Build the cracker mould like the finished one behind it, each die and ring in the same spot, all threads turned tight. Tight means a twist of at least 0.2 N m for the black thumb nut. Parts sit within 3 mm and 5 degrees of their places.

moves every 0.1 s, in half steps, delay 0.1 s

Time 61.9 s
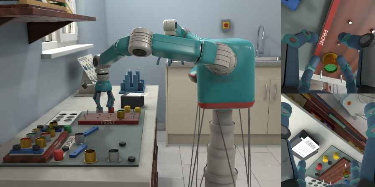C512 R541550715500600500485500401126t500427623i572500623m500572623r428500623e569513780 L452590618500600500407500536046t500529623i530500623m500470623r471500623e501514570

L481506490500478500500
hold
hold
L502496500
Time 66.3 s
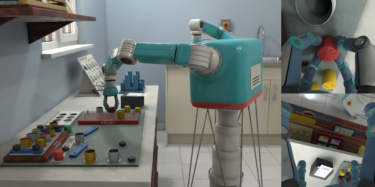C512 R580550726500600499448500414126t500427623i572500623m500572623r428500623e632513775 L457606671500600500421500562030t500522623i522500623m500479623r479500623e487525611

Lt500486494i480500491m500520490r520500490
Lt500487494
Li482500492
L500494498i483500492r518500491
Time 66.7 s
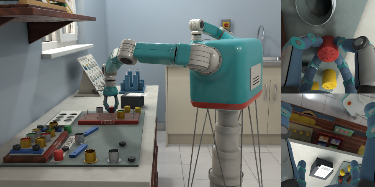C512 R580550726500600499448500414126t500427623i572500623m500572623r428500623e632513775 L458606671500600500421500562026t500520623i520500622m500480623r480500622e487525611

L500488498m500518491r517500491
L502472500
L501454496
L495432479
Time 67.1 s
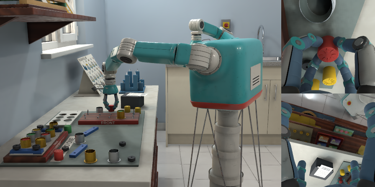C512 R580550726500600499448500414126t500427623i572500623m500572623r428500623e631513775 L457601671500600500421500562026t500520623i520500622m500480623r481500622e487522610

L486422456500502500500
L473440424500504500500
L464470401500508500500
R502498498 L464492401500514500500
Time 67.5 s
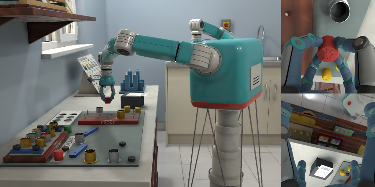C512 R581550726500600499448500414126t500427623i572500623m500572623r428500623e631513775 L452590657500600500423500564026t500520623i520500622m500480623r481500622e484513596

L469500415500520500500
L480504439500518500500
L487506460500512500500
L494504481
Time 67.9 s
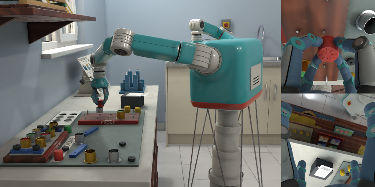C512 R581550725500600499448500414126t500427623i572500623m500572623r428500623e632513775 L447591643500600500432500573026t500520623i520500622m500480623r481500622e483513584

hold
hold
L500516500
L500534500e498512512
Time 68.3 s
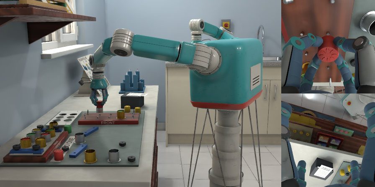C512 R581550726500600499448500414126t500427623i572500623m500572623r428500623e632513775 L446592642500600500432500573026t500520623i520500622m500480623r481500622e482514584

L500540500e496518516
L500532502
L502526500
L502518498
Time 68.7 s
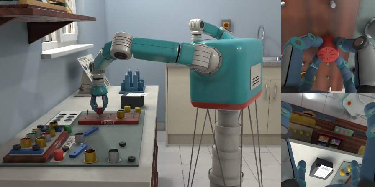C512 R581550726500600500448500414126t500427623i572500623m500572623r428500623e632513775 L446601642500600500432500573026t500520623i520500622m500480623r481500622e482518586

hold
hold
hold
Lt500491496i486500494m500514494r513500494
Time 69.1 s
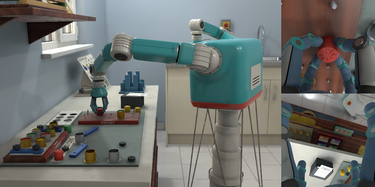C512 R581550725500600500448500414126t500427623i572500623m500572623r428500623e632513775 L446601642500600500432500573026t500520622i520500622m500480623r481500622e482518586

Lt500497498i495500498m500505498r505500498
Lt500501500i501500500m500499500r499500500
Lt500502500i502500500m500498500r498500500
Lt500503500i503500500m500497500r497500500
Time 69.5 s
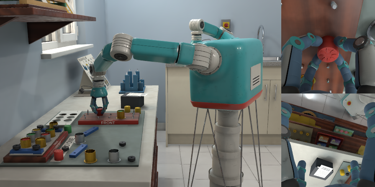C512 R581550726500600499448500414126t500427623i572500623m500572623r428500623e632513775 L446601642500600500432500573030t500522623i522500623m500478623r479500623e482518586

Lt500504500i504500500m500496500r496500500
Lt500507500i507500500m500493500r493500500
L500498500
hold
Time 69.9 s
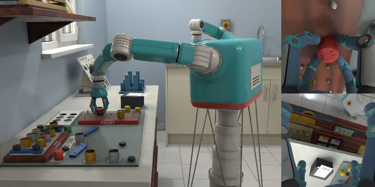C512 R581550726500600499448500414126t500427623i572500623m500572623r428500623e632513775 L446602642500600500432500573042t500528623i528500623m500473623r473500622e482518587

hold
L502494498i501500501r498500501
L504476499
L507456505m500499500
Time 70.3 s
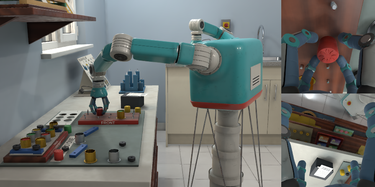C512 R581550726500600499448500414126t500427623i572500623m500572623r428500623e632513775 L446599642500600500432500573045t500529623i530500623m500471623r470500623e482518586

L529448528500502500500
L554454549
L574470570500506500500
L581486579500508500500
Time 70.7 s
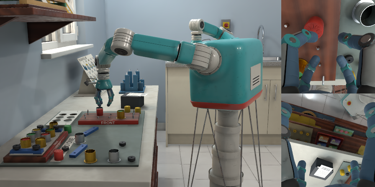C512 R581550726500600500448500414126t500427623i572500623m500572623r428500623e632513775 L458592654500600500434500575046t500529623i530500623m500470623r470500623e483512590

L584496581500508500500
L583498579500506500500
L574502568500506500500e516496561
L560504554500508500500e516498550
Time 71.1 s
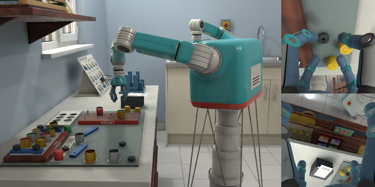C512 R581550726500600500448500414126t500427623i572500623m500572623r428500623e632513775 L473592669500600500438500578046t500529623i530500623m500470623r470500623e487511603

L542510538500506500500e511506538
L525514523500504500500e507510525
L511508509
L504500501
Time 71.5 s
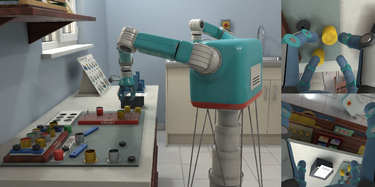C512 R581550726500600499448500414126t500427623i572500623m500572623r428500623e632513775 L479594675500600500440500580046t500529623i530500623m500470623r470500623e488512609

L502498498
hold
L500502500
L500518500
L500534500
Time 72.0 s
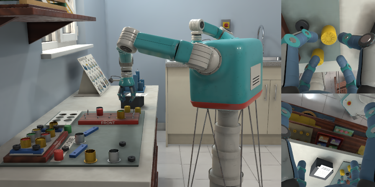C512 R581550726500600499448500414126t500427623i572500623m500572623r428500623e632513775 L479595675500600500440500580046t500529623i530500623m500470623r470500623e488513609

L500540500
L500538500
L502532500
L502520500
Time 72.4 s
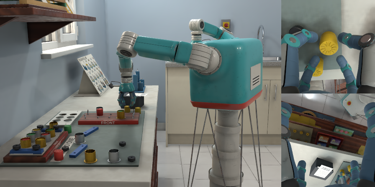C512 R581550726500600499448500414126t500427623i572500623m500572623r428500623e632513775 L479605675500600500440500580046t500529623i530500623m500470623r470500623e488518611

L500510498
hold
hold
hold
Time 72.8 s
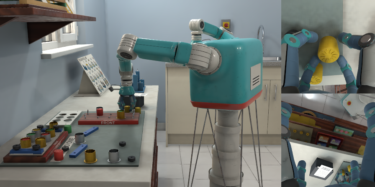C512 R581550726500600499448500414126t500427623i572500623m500572623r428500623e632513775 L479607675500600500440500580046t500529623i530500623m500470623r470500623e488519611

Lt500493501i494500500m500508501r506500500
Lt500490501m500510501
Lt500496500i494500500m500505500r506500500
Lt500495500i494500500m500506500r506500500
Lt500497499i497500499m500504499r503500499
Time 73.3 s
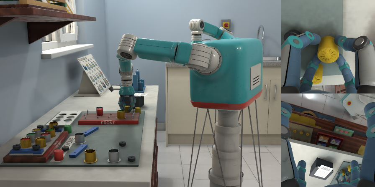C512 R581550726500600499448500414126t500427623i572500623m500572623r428500623e632513775 L479607675500600500440500580030t500522623i523500624m500478624r477500624e488519611

Lt500492497i491500496m500511496r509500496
Lt500488494i485500492m500518491r515500492
Lt500487494i485500493m500519491r516500493
L502494500t500487494i485500493m500519490r515500493
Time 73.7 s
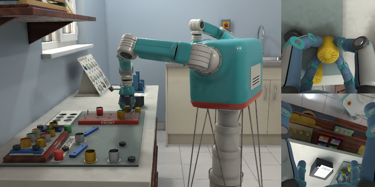C512 R581550726500600499448500414126t500427623i572500623m500572623r428500623e632513775 L479606675500600500440500580026t500520623i520500622m500480623r480500622e488519611

L502490500i484500493m500520490r516500493
L502480498t500487494
L500466498
L493446489
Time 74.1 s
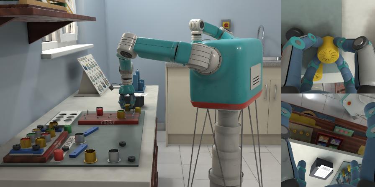C512 R581550726500600499448500414126t500427623i572500623m500572623r428500623e632513775 L479603675500600500440500580026t500520623i520500622m500480623r480500622e488517611

L483424474
L466426449
L445456422500498500500
L434482405500496500500
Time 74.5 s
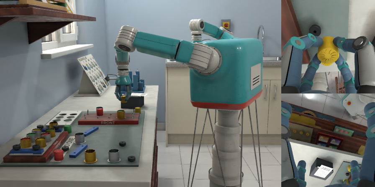C512 R581550726500600499448500414126t500427623i572500623m500572623r428500623e632513775 L472590665500600500440500580026t500520623i520500622m500480623r480500622e486509599

L428494398500494500500e488492418
L430498398500494500500
L432496401500494500500
L435498407500492500500
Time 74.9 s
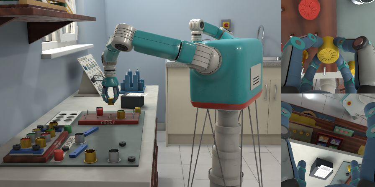C512 R581550726500600499448500414126t500427623i572500623m500572623r428500623e632513775 L456590643500600500436500577026t500520623i520500622m500480623r480500622e484509582

L444500420500492500500
L457504440498494500500
L471506460498496500500
L485506476
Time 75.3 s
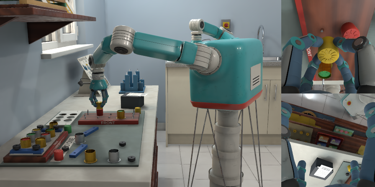C512 R581550726500600499448500414126t500427623i572500623m500572623r428500623e632513775 L446591629501600500433501574026t500520623i520500622m500480623r480500622e483511573

L495500489
hold
hold
hold
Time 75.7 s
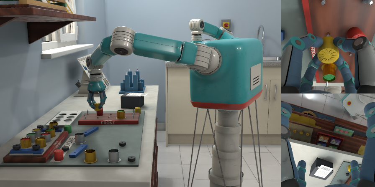C512 R581550726500600499448500414126t500427623i572500623m500572623r428500623e632513775 L446591628500600499433501574026t500520623i520500622m500480623r480500622e483511573

L502516500
L504536502
L502542500
L500534500
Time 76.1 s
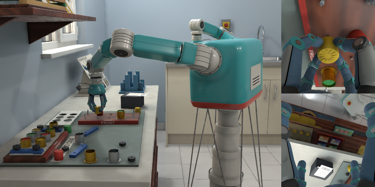C512 R581550726500600499448500414126t500427623i572500623m500572623r428500623e632513775 L446599628501600499433501574026t500520623i520500622m500480623r480500622e483514574

L502526498
L502516500502498500500
L502508500
hold
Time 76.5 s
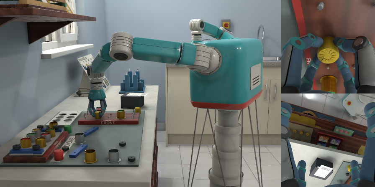C512 R581550725500600500448500414126t500427623i572500623m500572623r428500623e632513775 L446602628500600500432500573026t500519623i520500622m500480623r480500622e482517574

hold
hold
L500498500
hold
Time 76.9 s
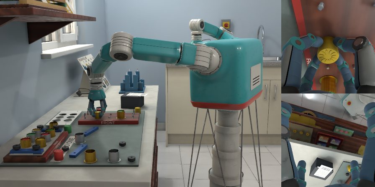C512 R581550725500600500448500414126t500427623i572500623m500572623r428500623e632513775 L446602628500600500432500573026t500519623i520500622m500480623r480500622e482517574

hold
hold
Lt500492496i491500496m500513494r509500496
Lt500499499i498500499m500502499r502500499
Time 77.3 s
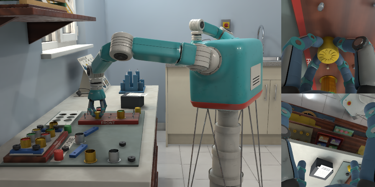C512 R581550725500600499448500414126t500427623i572500623m500572623r428500623e632513775 L446602628500600500432500573027t500520623i520500622m500480623r480500622e482517574

Lt500501500i501500500m500499500r499500500
Lt500502500i502500500m500498500r498500500
Lt500503500i503500500m500497500r497500500
Lt500507500i506500500m500493500r494500500
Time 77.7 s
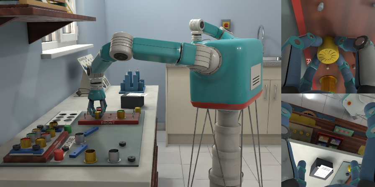C512 R581550726500600499448500414126t500427623i572500623m500572623r428500623e632513775 L446602628501600500432500573031t500522623i522500622m500477623r477500622e482517574

Lt500507501i507500501m500493500r493500501
Lr495500501
Lt500503500
hold
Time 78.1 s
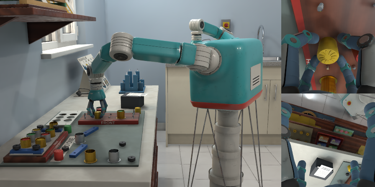C512 R581550726500600499448500414126t500427623i572500623m500572623r428500623e632513775 L446602628501600500432500573045t500529623i529500623m500471623r472500623e482517574

L502488498r499500500
L504468501
L515452510
L543448530
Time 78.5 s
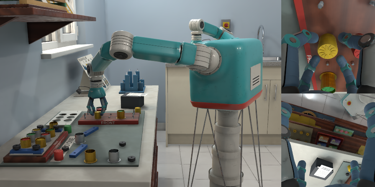C512 R581550725500600500448500414126t500427623i572500623m500572623r428500623e632513775 L447597629500600500432500573046t500530623i529500623m500470623r471500623e483514574

L568456551
L586474566
L596490573
L597496573e505480555
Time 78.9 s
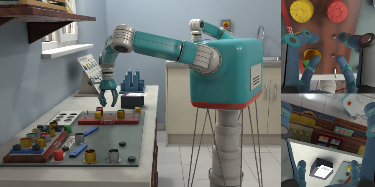C512 R581550726500600500448500414126t500427623i572500623m500572623r428500623e632513775 L464591642500600500432500573046t500530623i529500623m500470623r471500623e484508579

L597496573
L597498573
L590500568
L579502559
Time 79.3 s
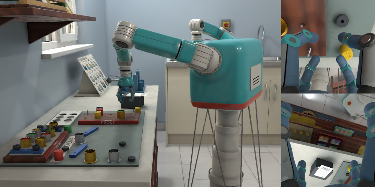C512 R581550726500600500448500414126t500427623i572500623m500572623r428500623e632513775 L486591659500600500432500573046t500530623i529500623m500470623r471500623e486506593

L563506546
L541510529
L524512517
hold
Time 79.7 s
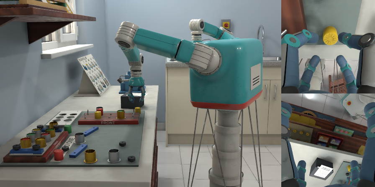C512 R581550726500600500448500414126t500427623i572500623m500572623r428500623e632513775 L494594665500600500432500573046t500530623i529500623m500470623r471500623e487507601

hold
L500498498
hold
hold
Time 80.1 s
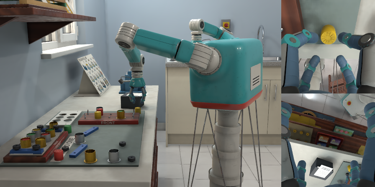C512 R581550725500600500448500414126t500427623i572500623m500572623r428500623e632513775 L494594665500600500432500573046t500530623i529500623m500470623r471500623e487507602

L500518500
L500536500
L500544500
L502540500
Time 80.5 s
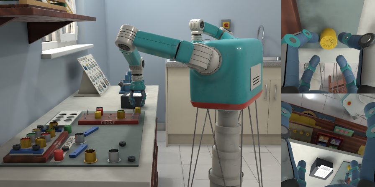C512 R581550726500600499448500414126t500427623i572500623m500572623r428500623e632513775 L494602666501600500432500573046t500530623i529500623m500470623r471500623e487511603

L502532500
L502522498
L500510498
hold
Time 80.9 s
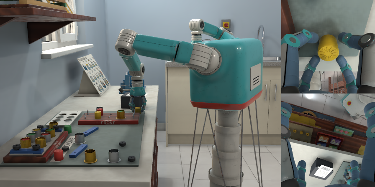C512 R581550726500600499448500414126t500427623i572500623m500572623r428500623e632513775 L494606665500600500432500573046t500530623i529500623m500470623r471500623e486514605

hold
hold
Lt500492500i495500500m500508500r505500500
Lt500490500m500510500
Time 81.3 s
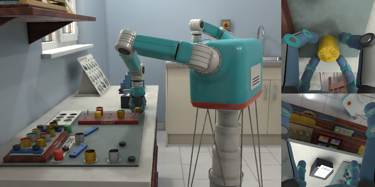C512 R581550726500600499448500414126t500427623i572500623m500572623r428500623e632513775 L494606665500600500432500573044t500528623i528500623m500471623r471500623e486514605

Lt500496500m500505500r505500500
Lt500496500i495500500m500505500r505500500
Li495500500r505500500
Lt500499500i499500500r501500500
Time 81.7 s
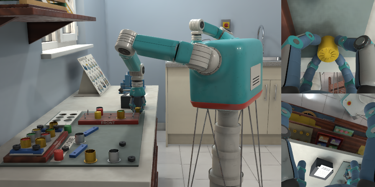C512 R581550726500600499448500414126t500427623i572500623m500572623r428500623e632513775 L494606665500600500432500573030t500521623i522500623m500478624r478500623e486514605

Lt500495498i492500497m500510496r508500497
Lt500489495i486500493m500517492r515500493
Lt500487494i482500491m500520490r518500491
Lt500487494
L502496500m500518491
L502492500
L502480500
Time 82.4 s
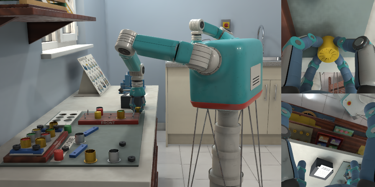C512 R581550726500600499448500414126t500427623i572500623m500572623r428500623e632513775 L494606666500600500432500573026t500520622i520500622m500480623r480500622e486514605

L500466498
L493446489e504464484
L481422473
L464428449
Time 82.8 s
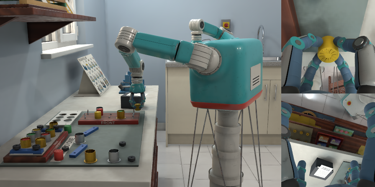C512 R581550726500600499448500414126t500427623i572500623m500572623r428500623e632513775 L493598664500600500432500573026t500520622i520500622m500480623r480500622e487507600

L443456424
L436484415
L439498422498502500500
L455502440
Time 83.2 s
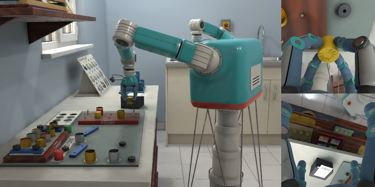C512 R581550725500600499448500414126t500427623i572500623m500572623r428500623e632513775 L479590647501600500432500574026t500520622i520500622m500480623r480500622e485504582

L469506458
L483506476
L493502491i484501493r516501493
hold
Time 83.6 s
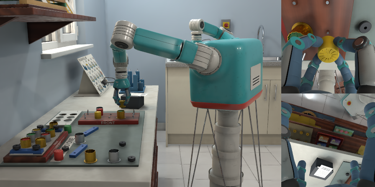C512 R581550725500600499448500414126t500427623i572500623m500572623r428500623e632513775 L475591641501600500433501574026t500520622i520500622m500480623r480500622e485506577

hold
hold
L500514500
L498532502
